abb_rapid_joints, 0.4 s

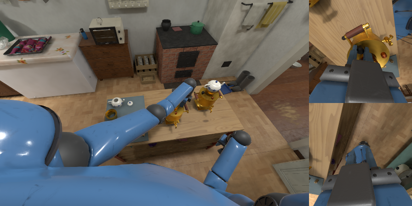R joints 26 -5 112 0 -103 5, 384 -365 170, 7 -3 -100, -52 -85 -1, 32. L joints -28 49 40 0 -89 -77, 623 -73 221, 0 0 -100, -96 27 0, 23. Torso joints 832. Base. Head 14 56. Camera 99 17 947, 55 14 -83, 25 -97 0
T_ROB_R: MoveAbsJ [26.0,-4.6,112.1,-0.1,-103.2,5.4], vmax, fine, tool0;
T_ROB_R: g_MoveTo 32.0;
T_ROB_L: MoveAbsJ [-28.0,49.1,40.0,0.0,-89.1,-77.4], vmax, fine, tool0;
T_ROB_L: g_MoveTo 22.8;
Set_torso [832.4];
Set_base [0.0,0.0,0.0];
Set_head [14.4,55.6];

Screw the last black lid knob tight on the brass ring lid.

T_ROB_R: MoveAbsJ [25.9,-4.5,112.1,-0.1,-103.2,5.4], vmax, fine, tool0;
T_ROB_L: MoveAbsJ [-28.0,49.1,39.9,0.0,-89.1,-78.8], vmax, fine, tool0;
T_ROB_L: g_MoveTo 38.3;
Set_base [0.1,0.0,0.0];
